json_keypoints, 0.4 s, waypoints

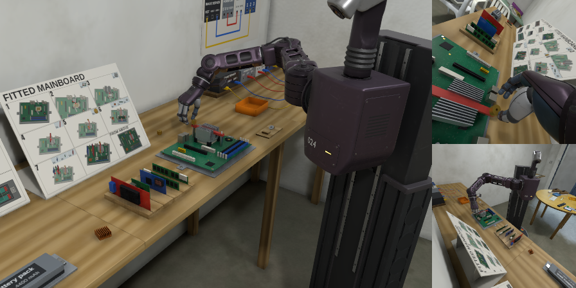R 229 -544 86, 0 0 -100, 96 27 0, 27, tips 2 19 104, 20 58 105, 5 58 105, -9 34 55, -18 33 50. Base. Camera 776 696 651, -42 -80 -43, -89 44 5
{"arm": {"points": [229.3, -543.2, 206.1, 206.7, -549.9, 86.1, 251.6, -537.4, 86.0], "thumb": [1.6, 19.1, 103.6], "index": [20.0, 58.3, 105.5], "middle": [5.4, 58.2, 104.7], "ring": [-8.7, 33.7, 55.4], "little": [-17.7, 32.5, 50.0]}, "base": [0.0, 0.0, 0.000]}

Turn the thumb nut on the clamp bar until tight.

{"arm": {"points": [195.6, -536.5, 206.4, 173.6, -541.9, 86.4, 216.8, -529.9, 86.3], "thumb": [14.8, 20.8, 104.2], "index": [19.2, 58.0, 105.3], "middle": [5.2, 57.7, 104.6], "ring": [-8.7, 33.6, 55.4], "little": [-18.2, 32.6, 49.3]}, "base": [0.0, 0.2, 0.001]}
